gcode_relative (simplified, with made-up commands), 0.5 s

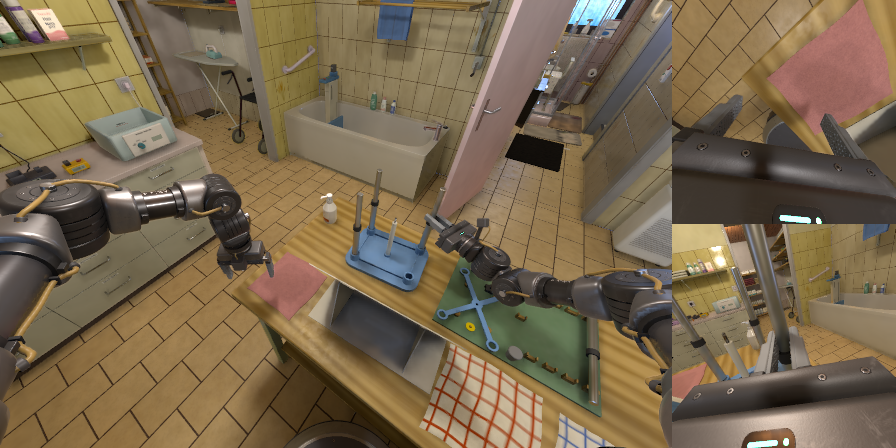R 691 -332 191, 87 50 4, 50 -87 0, 16. L 561 228 108, 0 0 -100, 0 -100 0, 110. Base. Camera 129 -3 730, 71 -3 -70, -5 -100 0

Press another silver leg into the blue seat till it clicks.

T1 G91 G1 X-0.5 Y0.0 Z10.5 A0.0 B0.0 C0.0 S0.0
